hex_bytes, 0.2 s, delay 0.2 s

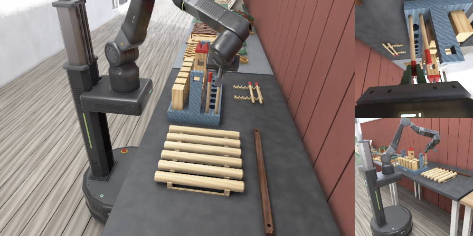R 174 385 908, 13 64 76, -98 0 17, 12. Base. Camera 1454, 1 56 83, 100 -1 0

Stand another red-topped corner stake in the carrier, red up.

87A80382A7FD7F8802FEF800800800
